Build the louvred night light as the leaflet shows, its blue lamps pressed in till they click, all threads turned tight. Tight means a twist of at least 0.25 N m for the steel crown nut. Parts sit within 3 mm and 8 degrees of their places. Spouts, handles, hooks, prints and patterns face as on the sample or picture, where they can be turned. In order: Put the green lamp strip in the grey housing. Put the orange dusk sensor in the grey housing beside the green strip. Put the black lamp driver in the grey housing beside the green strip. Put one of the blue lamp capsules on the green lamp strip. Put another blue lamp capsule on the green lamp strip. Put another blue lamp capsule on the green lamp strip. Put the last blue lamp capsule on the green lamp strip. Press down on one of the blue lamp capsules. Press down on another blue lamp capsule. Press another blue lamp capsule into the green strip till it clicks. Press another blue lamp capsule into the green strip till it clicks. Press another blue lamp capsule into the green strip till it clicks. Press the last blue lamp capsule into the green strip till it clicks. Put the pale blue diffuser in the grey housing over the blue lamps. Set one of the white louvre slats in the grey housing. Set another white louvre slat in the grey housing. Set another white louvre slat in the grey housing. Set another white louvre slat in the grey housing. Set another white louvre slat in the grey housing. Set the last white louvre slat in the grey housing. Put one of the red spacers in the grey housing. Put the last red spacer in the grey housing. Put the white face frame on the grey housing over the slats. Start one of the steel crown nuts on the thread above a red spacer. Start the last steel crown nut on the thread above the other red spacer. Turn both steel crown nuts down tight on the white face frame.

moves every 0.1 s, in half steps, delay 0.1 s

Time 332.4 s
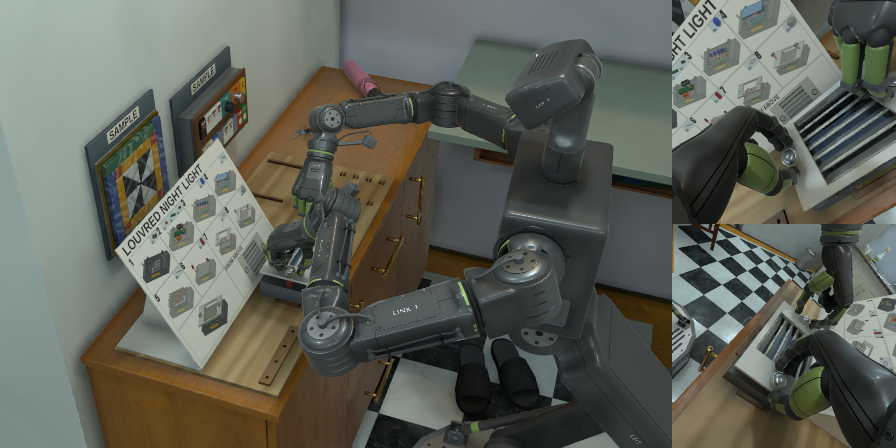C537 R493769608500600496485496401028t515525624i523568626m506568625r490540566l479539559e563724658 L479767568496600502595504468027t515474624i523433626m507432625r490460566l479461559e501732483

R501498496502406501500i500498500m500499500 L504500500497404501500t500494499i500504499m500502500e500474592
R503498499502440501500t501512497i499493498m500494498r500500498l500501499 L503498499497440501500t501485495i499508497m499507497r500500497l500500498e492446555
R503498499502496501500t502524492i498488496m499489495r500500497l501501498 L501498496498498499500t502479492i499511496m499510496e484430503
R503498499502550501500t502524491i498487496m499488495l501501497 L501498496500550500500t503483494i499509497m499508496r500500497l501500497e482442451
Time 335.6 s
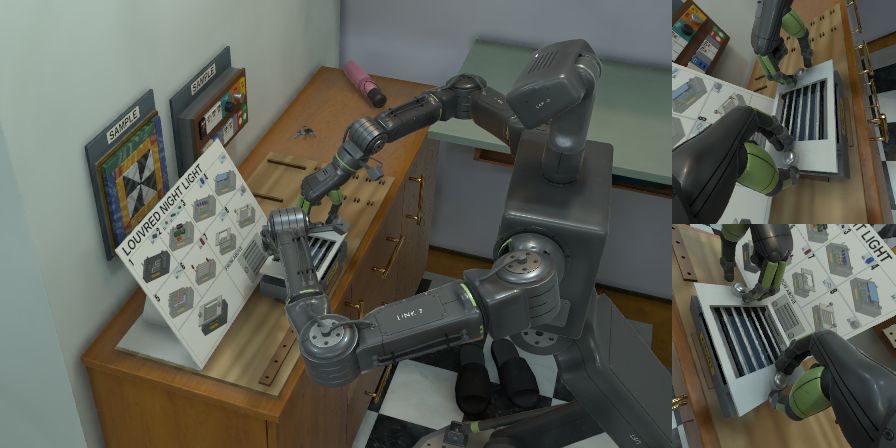C537 R494769607498600499409498460028t515526624i524569625m507569625r490541564l479539557e576720665 L479767568499600504523504403028t515475624i524431626m506431626r490461563l478460557e501727469

R500496500499422502500 L500496500501420503500
R501498498500418500500e462526477 L503500499500418500500r500499501
R500498500500406500500e446540463 L502500501500406500500r500499501l500501501
R501500498500394500500t500503500i500496500m500496500 L502498501500396500500t500496500i500506500m500506500
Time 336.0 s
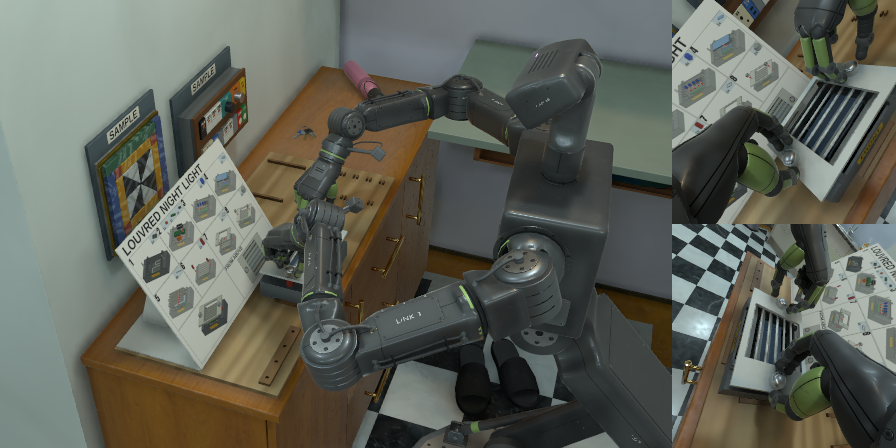C537 R493769608499600497445497416028t515525624i524569625m507569625r490540566l478539559e572722663 L479767568497600503574504432029t515475624i524431626m506431626r490461565l479460559e502731473

R499498497499386502500 L502498501500386500500
R500498496499386502500t500503500i500496500m500496500 L500500500500384500500e502500614
R501498496502402501500t500503500i500497500m500497500 L502500501497402501500t500501500m500501499e500474598
R503498497503426499500t500499500i500501500m500501500 L503498499497426501500t500493498i499504499m500505498r500500499l501500499e495450571
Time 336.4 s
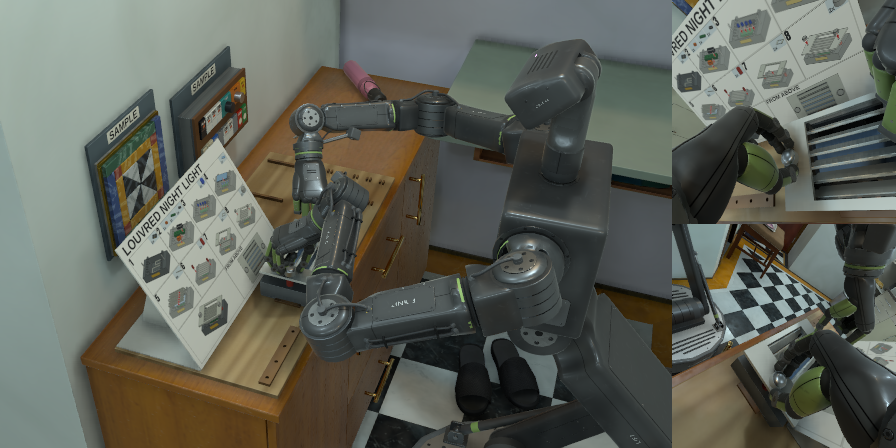C537 R493769608501600495522495403022t515528624i524565625m507565625r490540566l478539559e554726650 L479768568496600501600504506020t515471624i524436626m506436626r490460566l478461559e501734494

R503498499503458499500t501509498i499496499m500496499r500500499l500500499 L503498497498458499500t502482494i499509497m500509496r500500497l501500497e494458538
R503498499502484501500t502524491i498488496m499489495r500500497l500500498 Lt503472490i498514495m499514494
R503498499t504537483i497481493m499482492l501500497 L503498497500498500500t502481493i499509496m499511495r500500497
Rt505535483i497481493m499483492r500500497 Lt501484494i498508497r500500497l501499498
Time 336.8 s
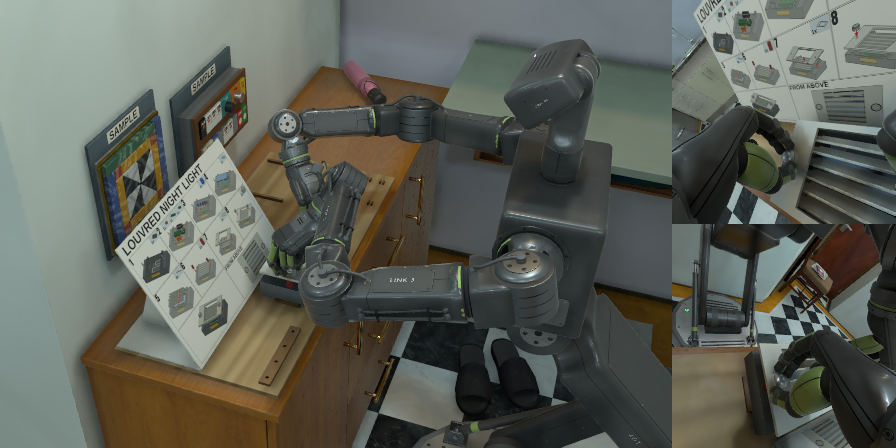C537 R493769608503600496555495416016t515532623i524563625m506563624r490540565l478539558e547724642 L479768569496600498592505540014t516468623i524439625m507437625r490460564l479461557e500727503

Rt505533484r500500497l501501498 L501498496l501499498
R503498497502506501500t504529488i498484495m499486494r500500497l501501498 L501498496500504500500t501484494r500500497l500499498
R503498497502528501500t504525490i498486495m499488495r500500497l500500498 L501498496500526500500t501484495r500500497l500500498e492482476
R503498497502554501500t503520493i499489497m499491497r500500497l500500498 L502498494500556500500
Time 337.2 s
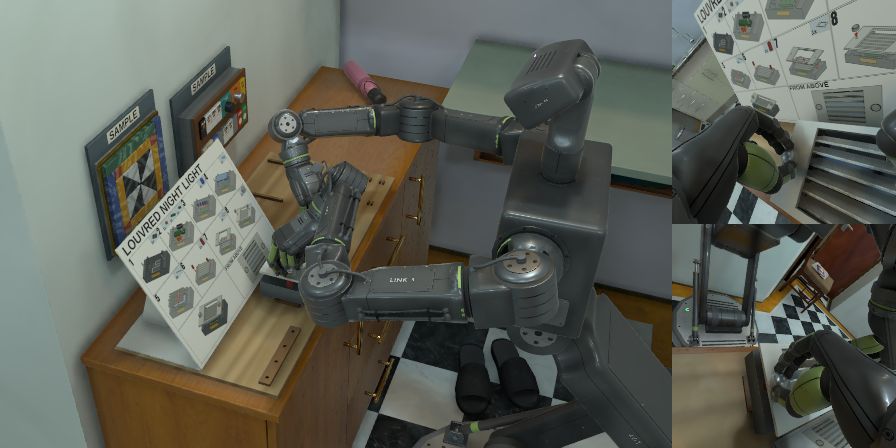C537 R493769608503600497554496416014t514533623i523562625m506562624r490540561l479540555e547724643 L479768569495600499592505539014t516467623i523439624m506437625r490460561l479460555e500727503

R501498498500586500500t503514496i499493498m500494498l500500498 L502498494501586498500t500485495m500509496r500499497l500499498
R501500498500608500500t502510498i499495499m500496499r500501497l500501498 L502498494498608499500e493482393
R503498499499612502500t502506498i499496498m500498499l500501498 L502498494500612500500
R503498499499608502500t501503499i499498499m500499500e581494556 L502500494500608500500t499486496i499507498r499499499l500499499
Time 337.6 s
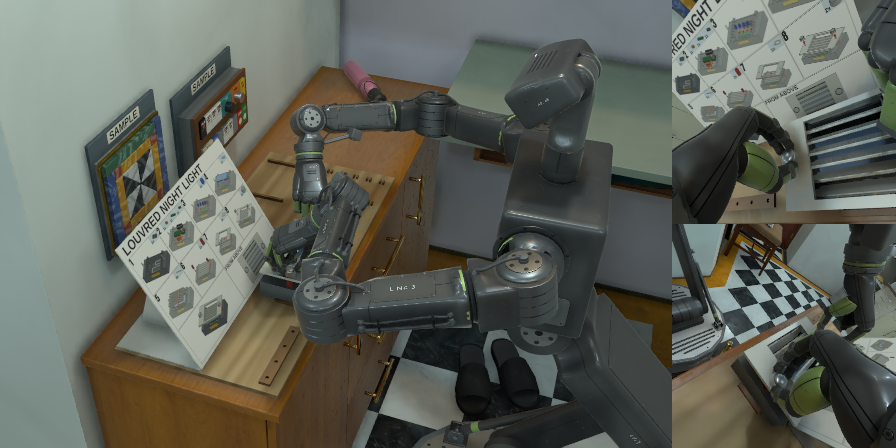C537 R493769608501600497499497400015t515532624i524563625m506562625r490541558l479540553e560727654 L479768568496600500598504483014t517468623i523439625m506438625r490459557l479459552e498722487

R501500498499598502500m500499500r499502499 L501500496500600500500
R501498496499590502500t501506498i499496499m500498499r500501501l500500501 L500498496502592501500r500499499
R501498496498584499500t502513496i499493498m500494497 L500500496503586499500t499487496r500498499e507482460
R501498496498580499500t503521493i498489497m500491496e515504506 L500500496503582499500t499488496m500508497
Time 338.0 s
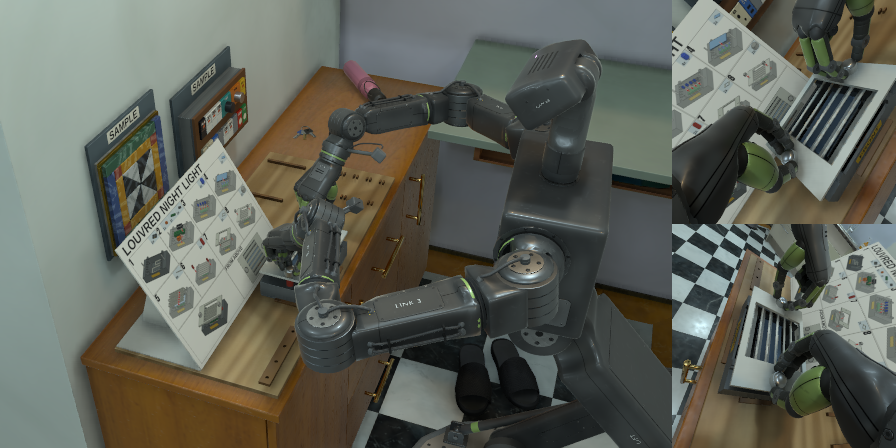C537 R494770607497600498433497426017t515531624i524563625m506562625r490542557l478541552e574725664 L480768568497600503562504421014t516467623i523438625m506437625r490458557l478458551e500720470

R501498496500578500500t503523492i498488496m500490496r500501499l500500499 L499498497502578501500t498489496i500506498
R501498496499578502500 L499498497502576501500
R501498496500580500500r499501498l500501499 L499500497500578500500
R500498496500582500500t504520494i499490497m499492497 L498498499500582500500e497550552
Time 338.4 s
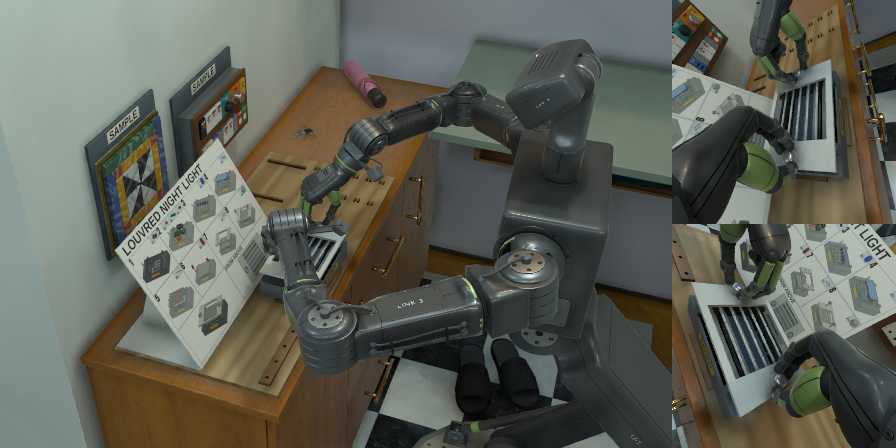C537 R494770607496600500403496475015t514532623i523562625m506561624r490543557l478541552e576726664 L479768568500600504508504400015t515468623i524439625m507437625r490457556l478458551e500718469

R499498497500586500500t504516495i499491497m499493497 L498498499502586501500t499486496i499507498m499510497e499560572
R499498497500598500500t504514496i499493498m500495498 L498500499500598500500
R499500497501610498500t503511497i499495499m500496499 L500500500500610500500t499487496i499505498m499508497
R499500497501602498500t501505499i500498499m500498499e416512428 L500500500500602500500t500495499i499502500m500503499
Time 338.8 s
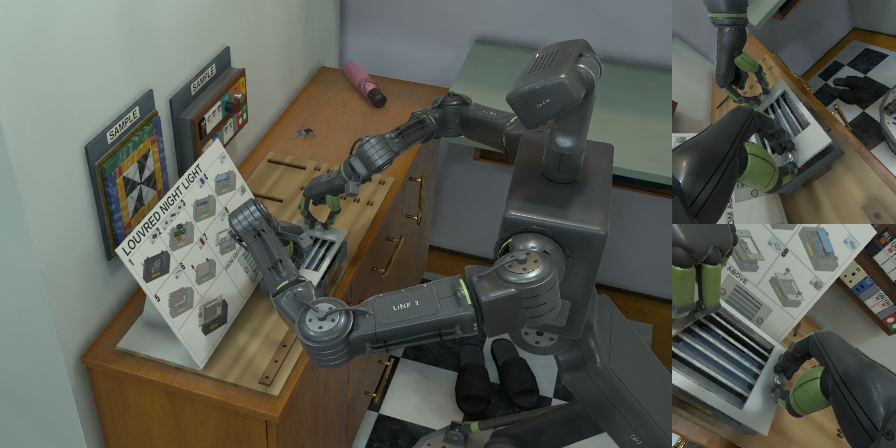C537 R494769607496600502407496537015t514531624i524562625m506561625r489543556l478542551e565730657 L479768568502600504447504415014t515468623i524440624m506438625r490457556l478458551e499727483

R500498496503580499500t499500500i500501500m500501500e432482447 L502500501500578500500t500501500i500499500m501499500
R501498498503528499500t500498500i500503500m500503500e471464487 L502498501499526502500t500503500i500497500m501497500
R503496499503472499500t501496500i500505500m500504500 L503498499499470502500t499504500i500495500m500495500
R504496500501424496500t503495500i500505500m500505500r500498503l501498502 L501496496499424502500
